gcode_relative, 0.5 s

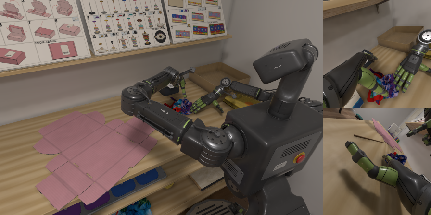R 531 -128 723, 4 22 -98, -10 97 21, 96, tips 120 35 37, 27 143 96, 4 152 103, -17 143 100, -37 116 93. L 576 8 896, -1 -42 -91, -91 38 -17, 96, tips 15 12 123, 24 -106 124, 7 -106 125, -10 -40 66, -21 -39 60. Base. Camera -291 546 1466, 75 -34 -57, -40 -91 2

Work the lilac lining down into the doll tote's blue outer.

T2 G91 G1 X-20.2 Y28.1 Z-9.6 A8.0 B4.1 C-12.8 S96.0
